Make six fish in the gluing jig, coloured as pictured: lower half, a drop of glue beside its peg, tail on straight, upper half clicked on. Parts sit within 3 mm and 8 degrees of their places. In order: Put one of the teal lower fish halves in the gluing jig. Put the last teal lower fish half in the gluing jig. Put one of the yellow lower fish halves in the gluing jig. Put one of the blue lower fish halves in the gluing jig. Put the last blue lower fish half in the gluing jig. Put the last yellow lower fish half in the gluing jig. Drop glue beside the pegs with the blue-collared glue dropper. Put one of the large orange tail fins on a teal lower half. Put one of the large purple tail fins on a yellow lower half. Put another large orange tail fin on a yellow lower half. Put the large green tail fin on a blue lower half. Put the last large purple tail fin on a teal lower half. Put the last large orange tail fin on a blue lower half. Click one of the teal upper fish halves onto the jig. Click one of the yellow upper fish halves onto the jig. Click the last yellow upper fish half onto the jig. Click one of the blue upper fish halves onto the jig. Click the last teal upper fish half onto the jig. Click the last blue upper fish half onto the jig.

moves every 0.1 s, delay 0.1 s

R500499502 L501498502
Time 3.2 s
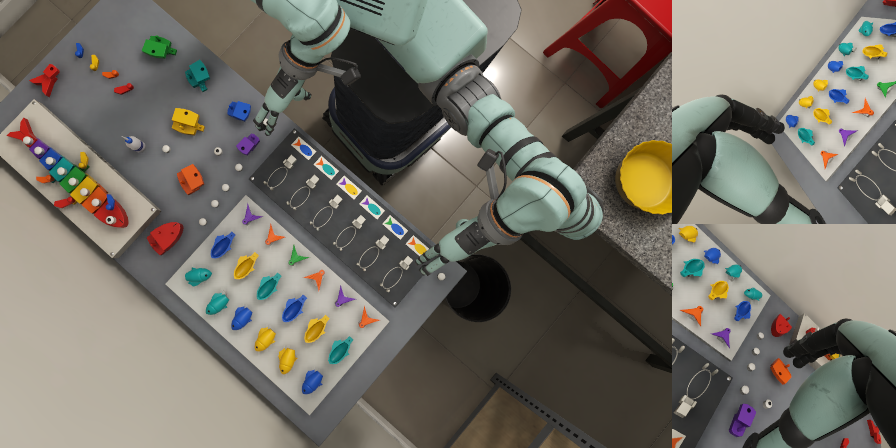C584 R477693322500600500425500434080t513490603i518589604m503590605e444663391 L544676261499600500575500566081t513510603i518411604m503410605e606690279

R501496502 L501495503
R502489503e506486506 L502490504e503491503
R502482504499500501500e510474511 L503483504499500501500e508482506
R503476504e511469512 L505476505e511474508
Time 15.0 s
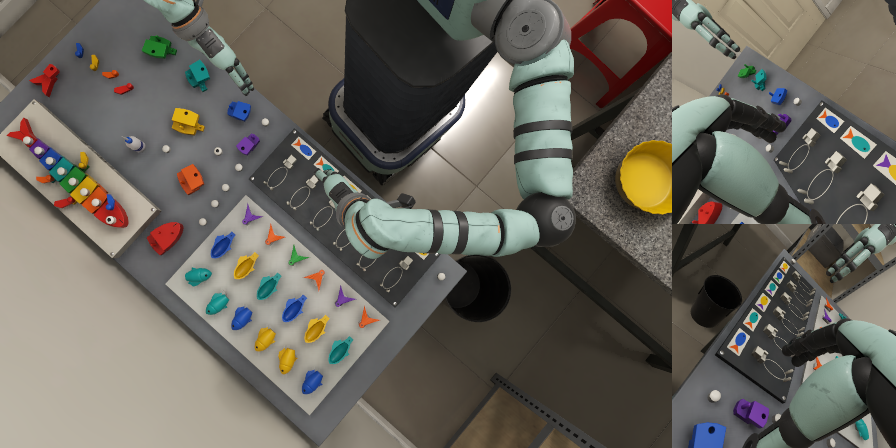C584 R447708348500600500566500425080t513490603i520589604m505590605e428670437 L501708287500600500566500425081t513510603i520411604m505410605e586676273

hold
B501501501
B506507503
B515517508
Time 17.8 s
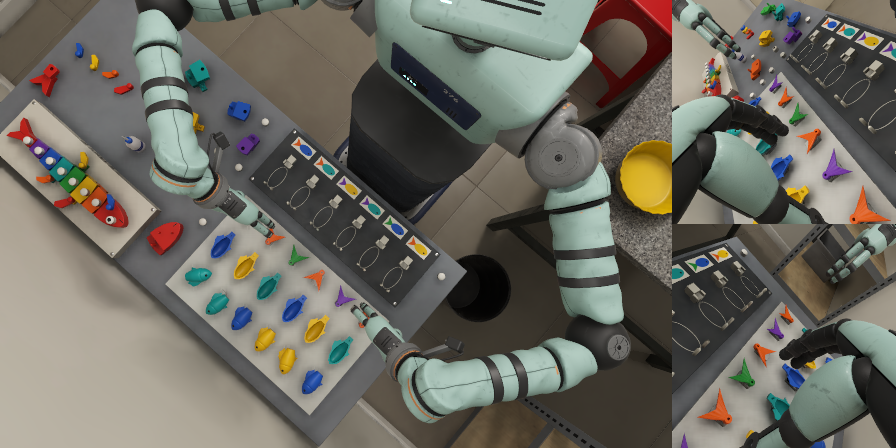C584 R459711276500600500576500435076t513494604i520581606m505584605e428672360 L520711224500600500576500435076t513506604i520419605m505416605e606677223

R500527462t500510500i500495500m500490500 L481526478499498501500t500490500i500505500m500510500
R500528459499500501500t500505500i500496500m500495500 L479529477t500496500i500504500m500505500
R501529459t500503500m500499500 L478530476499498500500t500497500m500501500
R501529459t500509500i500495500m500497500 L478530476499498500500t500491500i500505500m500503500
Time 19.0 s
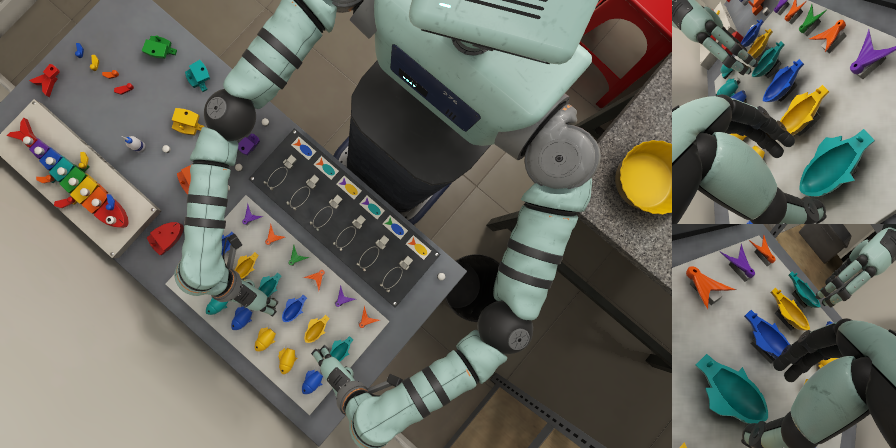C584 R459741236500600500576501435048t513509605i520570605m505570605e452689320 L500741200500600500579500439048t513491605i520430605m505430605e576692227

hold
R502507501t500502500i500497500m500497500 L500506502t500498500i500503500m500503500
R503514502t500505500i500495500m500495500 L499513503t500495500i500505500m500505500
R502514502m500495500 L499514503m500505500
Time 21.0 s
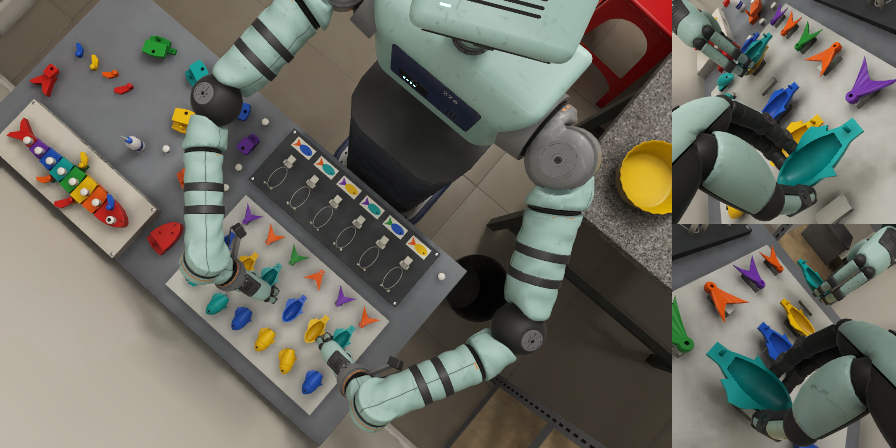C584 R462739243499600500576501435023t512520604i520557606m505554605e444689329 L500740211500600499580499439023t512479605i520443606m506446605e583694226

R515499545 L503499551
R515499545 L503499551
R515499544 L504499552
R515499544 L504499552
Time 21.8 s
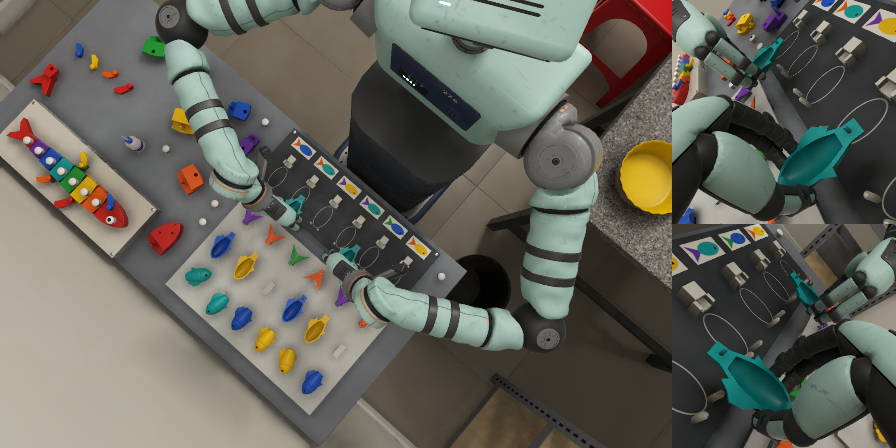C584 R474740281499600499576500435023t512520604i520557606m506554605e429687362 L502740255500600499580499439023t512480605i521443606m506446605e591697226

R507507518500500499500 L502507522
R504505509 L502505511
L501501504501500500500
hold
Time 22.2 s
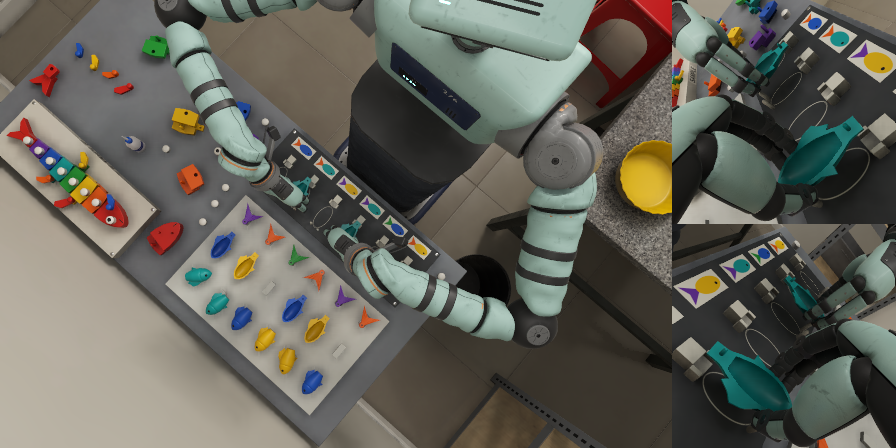C584 R476742290500600499576500435023t512520604i520557606m506554605e429688369 L503742266500600499580500439023t514480605i521443606m506446605e590699228

hold
L501498500
Rt502514497m499493497
L501499500
L501499499
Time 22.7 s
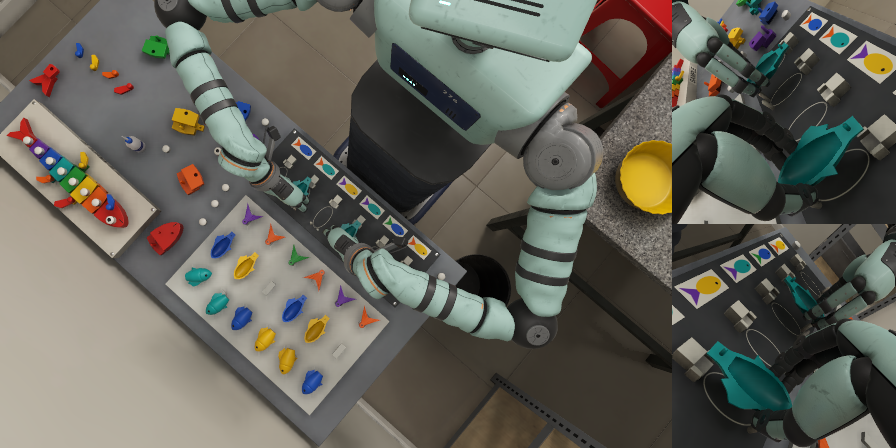C584 R476742289500600499576500435023t512520604i520557606m505554605e429688369 L503742266500600500580500439023t514480605i521443606m506446605e590700228

hold
hold
hold
R500506499503502496500 L501504501501499499500
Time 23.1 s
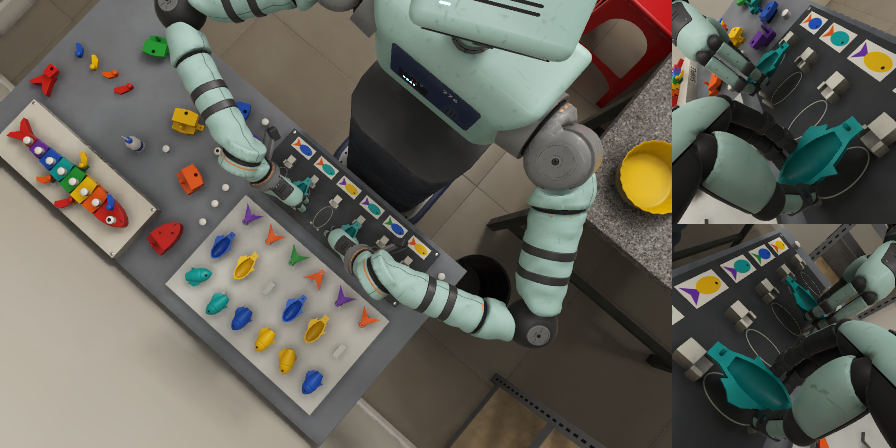C584 R476742289500600499576500435023t513520604i520557606m505553605e429688369 L503742265500600500580500439023t514480605i521443606m506446605e590700228

R500513498505504493500 L501510502503497499500
R501513498503503495500 L501511501
R501509500501501498500 L501509500
R501507501 L501507501
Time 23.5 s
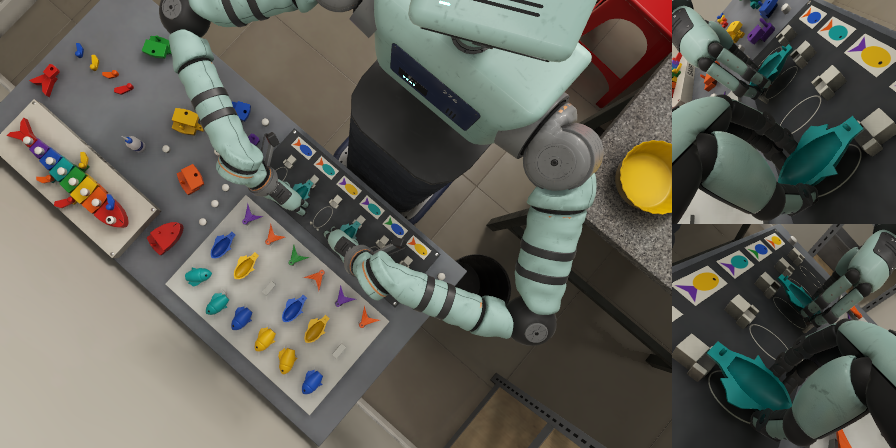C584 R477747289507600504573498432023t513520604i520557606m505553605e429691368 L503747266501600503581501442023t514480605i521443606m506446605e590702229

R501505501 L501505501
R500504501 L500504500
R500502500 L500503500
R501500500
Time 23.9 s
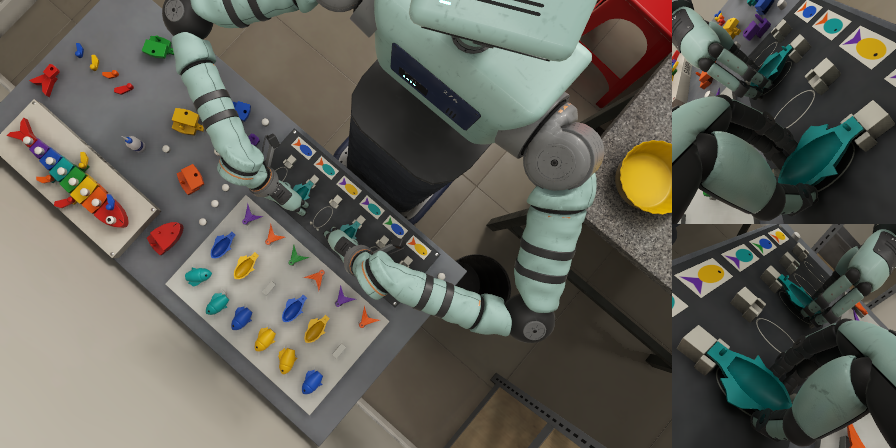C584 R476750289507600504573498432023t513520604i520557606m505553605e430693368 L503749266501600503581501441023t514480605i521443606m506446605e591704229

hold
hold
R501500501t501507499i499496499m500497499 L501500501t501493499i499505499m499503499
Rt501500500i500499500m500499500 Lt500501500i500501500m500501500
Rt500499500i500501500m500501500 Li500499500m500499500
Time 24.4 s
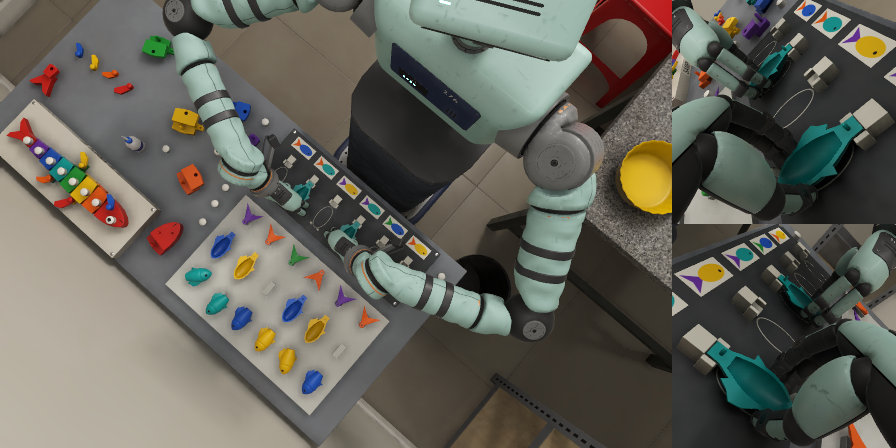C584 R476750289507600504573498432023t513520604i520557606m505553605e430693368 L503750266501600503581501441023t514480605i521443606m506446605e591704230

Rt500499500i500502500m500502500 Lt500501500i500498500m500498500
R500499500t500498500i500503500m500503500 L501498500t500501500i500497500m500497500
R501496500t500497500i500503500m500503500 L501496500t500502500i500497500m500497500
R501488501t500492500i500508500m500511500 L500489501t500507500i500492500m500490500
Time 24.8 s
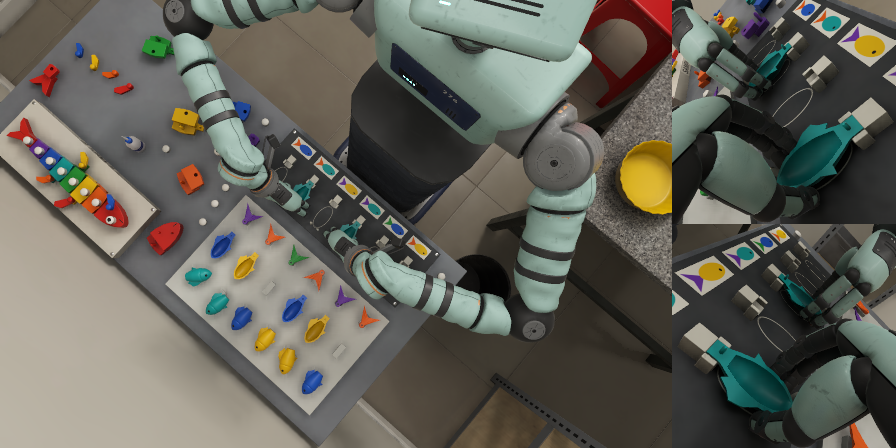C584 R476751289507600504573498432027t513518605i520559606m505556605e430693368 L503750266501600503581501442027t513482605i521441606m506444605e591704229

R500481500t500491500i500510500m500513500 L499482500t500510500i500490500m500487500
R495475494t500494500 L495477493t500507500
R489474485499499501500 L489476484
R481483474499499502500i500501500 L481484472499501500500
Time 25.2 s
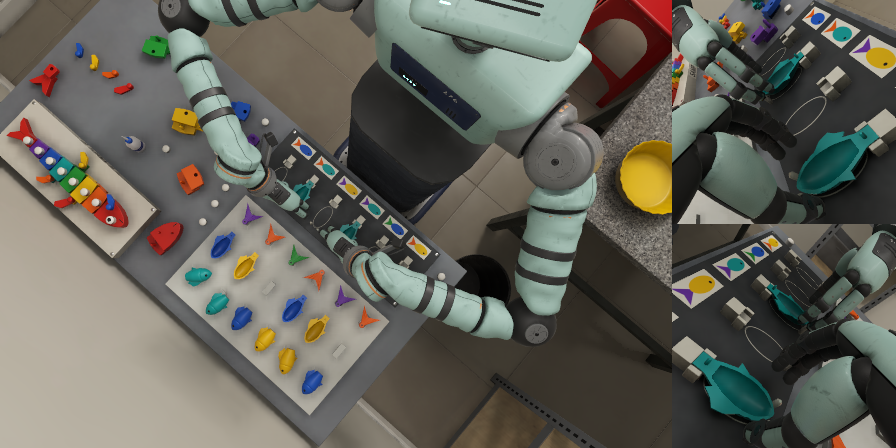C584 R475743288507600504573498432046t513510605i520569606m505568605e429689367 L502743264501600503581501442046t513490605i521431606m506432606e589700228

R475494465499499502500 L475494464
R472498461499499503500 L472498461499501501500
R471498461498499503500 L472498461i499500500
R471498462498499503500 L473498461498500501500
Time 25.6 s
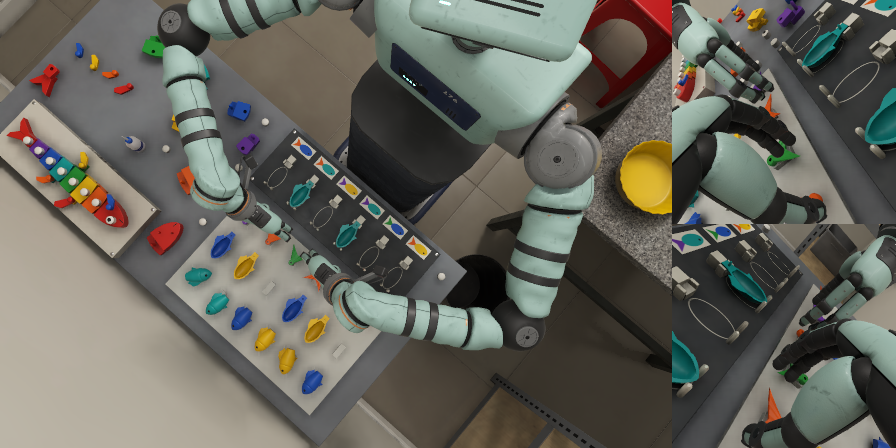C584 R465740273504600503575499434048t513509605i520570606m505569605e431688356 L492740249501600502580501440049t513491605i521430606m506430605e581697227

R472499463498499503500 L473498462
R473499464498500503500 L474498463498500501500
R475499466498500503500 L476499466498501501500
R480502473 L481502474
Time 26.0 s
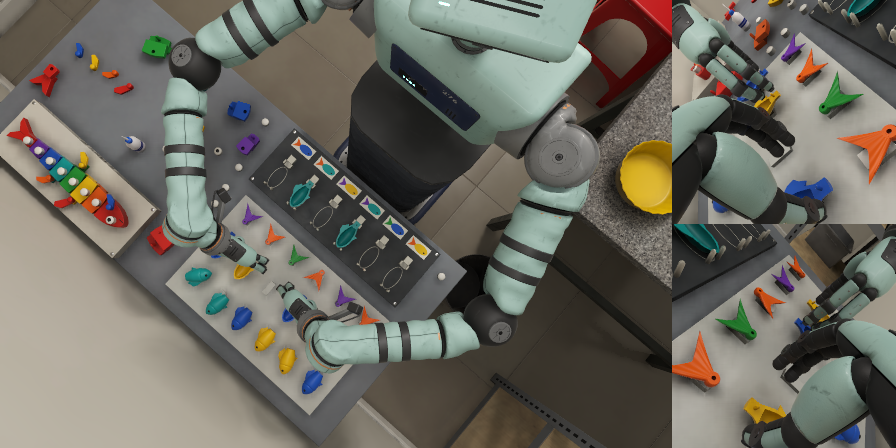C584 R452740256501600501576500435048t513509605i520570606m505569605e437689341 L480739232500600501580500440049t513491605i520430606m506430605e568695230

R487505482499500502500 L488505483498500501500
R494503492 L495503492
hold
hold
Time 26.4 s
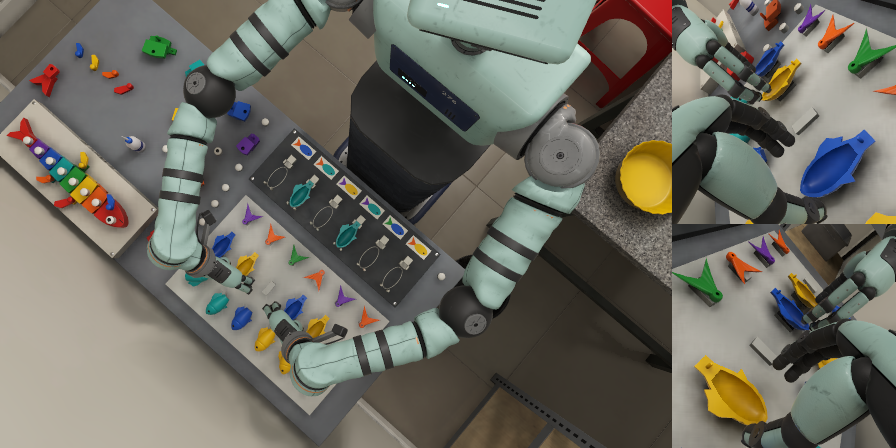C584 R446741247500600500576500435048t513509605i520570606m505569605e443689331 L473741223499600500579500439049t513491605i520430606m506430605e559693233

L501499501
hold
hold
hold
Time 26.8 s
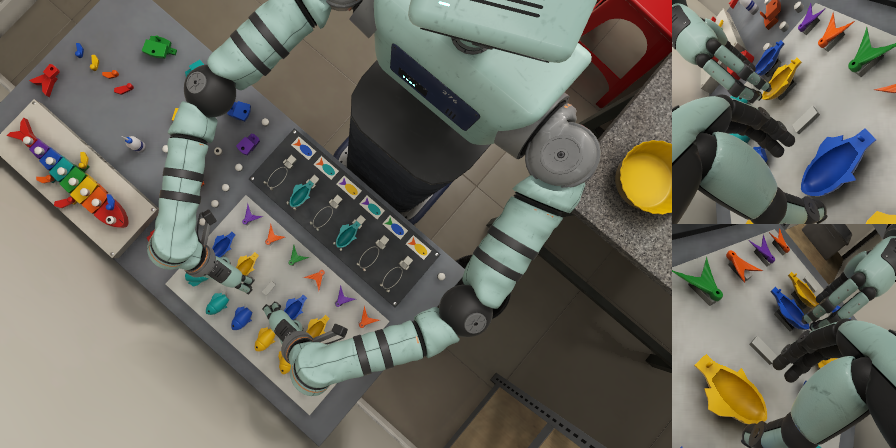C584 R446741247499600500576501435048t513509605i520570606m505569605e443689331 L473741223499600499579500439049t513491605i520430606m506430605e559694234

hold
L501498502
R502498502 L502498503
hold
hold
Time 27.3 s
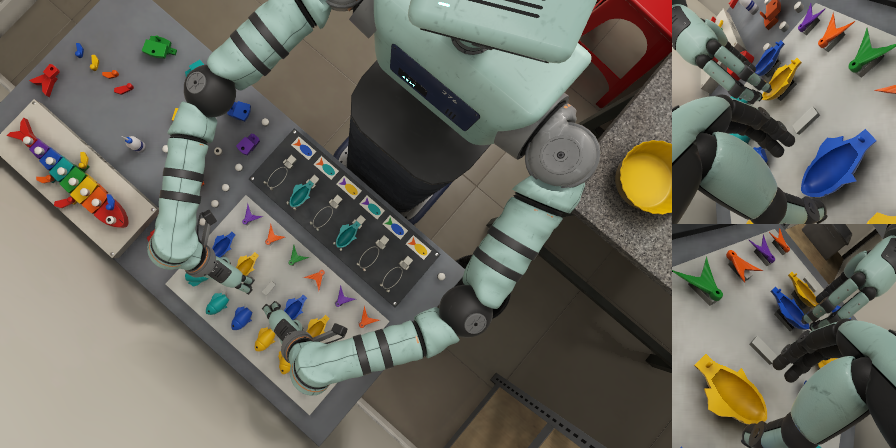C584 R446741247499600500576501435048t513509605i520570606m505569605e443689331 L473741223499600499579500439049t513491605i520430606m506430605e559694233

hold
R501506501t500505500i500496500m500495500 L500506501500500499500t500496500i500503500m500505500
R501514502500499499500 L499514502501501499500
R500514502t500505500i500495500m500495500 L500514502t499496500i500504500m500505500
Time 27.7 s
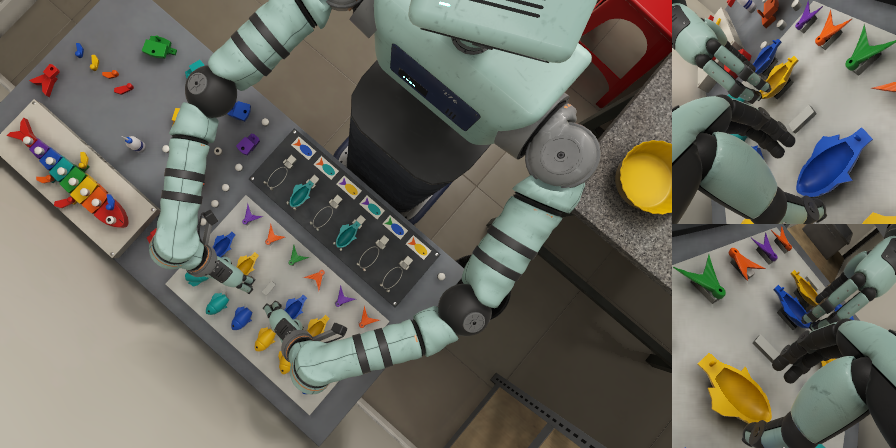C584 R446744247499600500576501435044t513511605i520568606m505567605e443690331 L473744224500600499579500439045t513490605i520431606m506432606e558694234

R500510501t500504500i500494500m500495500 L501510501t499496500i500505500m500506500
R502506501t500504500i500494500m500495500 L501506501t500496500i500506500m500506500
R502503502t500504500i500493500m500495500 L502503501t500496500i500506500m500506500
Rt500504500i500493500m500495500 Lt500495500i500507500m500506500
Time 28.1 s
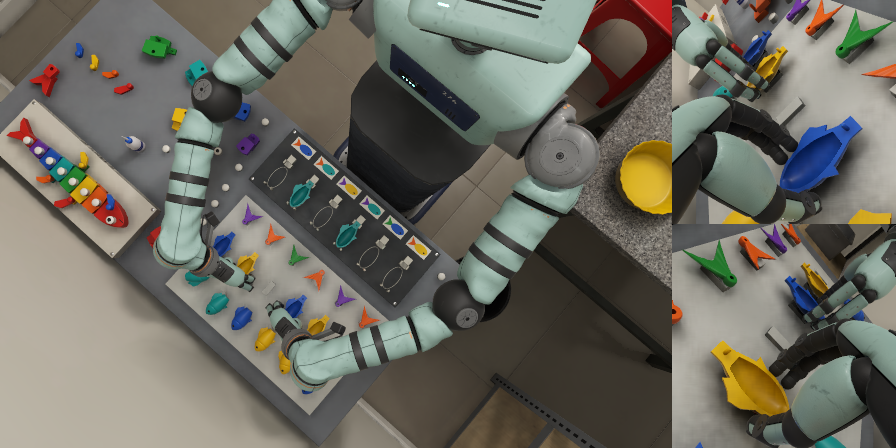C584 R446748247500600500577500436032t513516605i520561606m505561605e445693330 L473749224500600500579500439034t513485605i520437606m506439606e557696236

Rt500504500i500493500m500495500 Lt500495500i500507500m500506500
Rt500500499i499498500m500495500 Lt500495500i500507500m500506500
Ri499499499m500495500 Lt500499499i500502499m500506499
Rm500495500 Lt500497499i500504499m500501499
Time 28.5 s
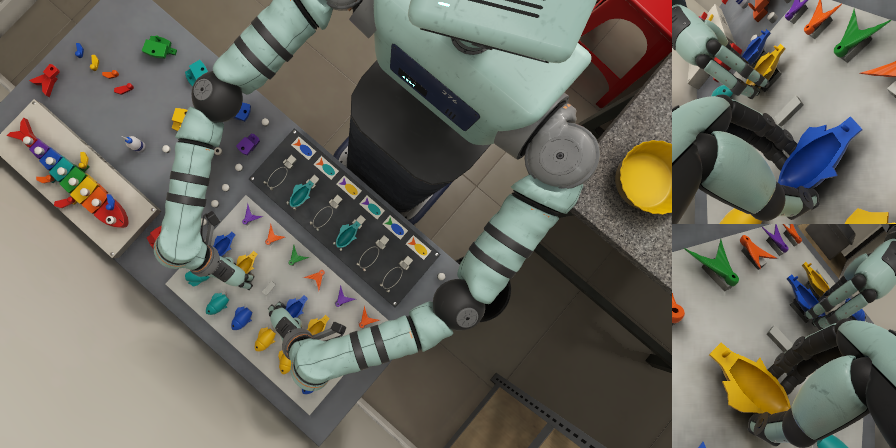C584 R446749247500600500577500436027t513516604i520557606m505555605e445693330 L473749224500600500579500439025t513482605i520443606m506446606e557697236

R501496501t500502500i500497499m500500499 L501497501t501491498i500506498m499502498
R501489501t500508499i500495499m500499498e499492498 L501489501t501485497i499508498m499504498
R502481503t501513498i499493499m500496498 L503481502t502483496i499509498m499506498
R512478509t501515497i499492498m500494498 L512478508
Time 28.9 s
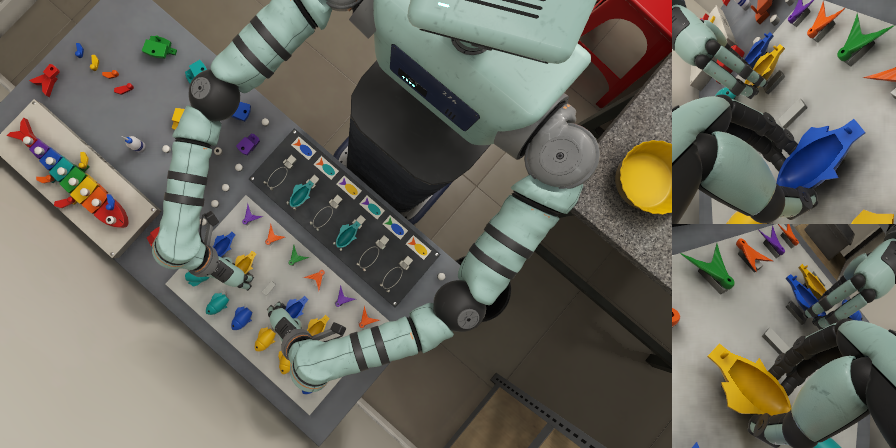C584 R446746247500600500576500436025t512517604i520556605m505554605e444692330 L473746224500600500579500439023t512481604i521444606m505447605e557696235

R522478515 L522479516
R533486522i499491498 L533487523i498510497
R541494528i499492498 L540494527
R543499530 L543498529
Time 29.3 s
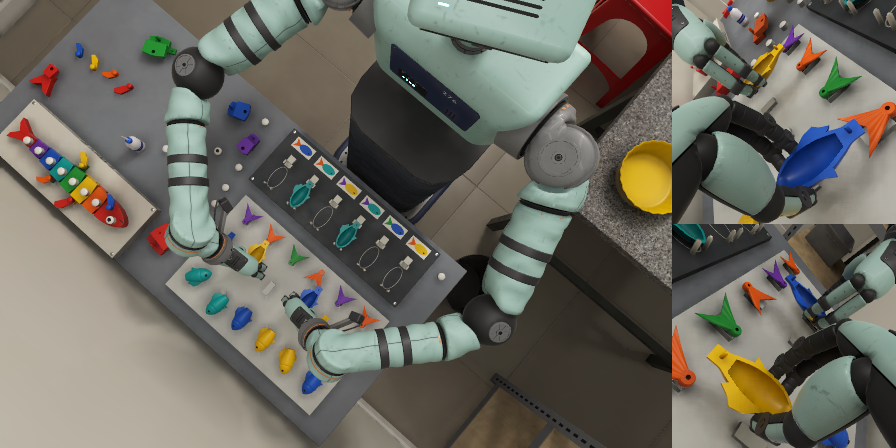C584 R457739255499600500576500436024t512518604i520555606m505553605e438689339 L484739231500600499579500439022t512480604i521444606m505447605e570695230

R543499529 L543500529501500499500
R543499529e494497515 L543500529
R543499529 L542499529501500499500
R542499528 L541499528
